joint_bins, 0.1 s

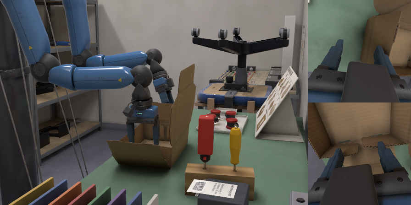R joints -9 11 81 4 -91 -80, 497 -130 89, 1 7 -100, 100 -1 1, 77. L joints 4 -2 102 14 -78 -3, 503 196 135, 38 -21 -90, -1 -97 22, 69. Torso joints 802. Base. Camera 874 -1248 486, -28 93 -22, 96 29 0

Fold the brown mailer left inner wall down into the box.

128 128 128 128 128 128 210 124 127 126 132 133 132 189 128 128 128 128
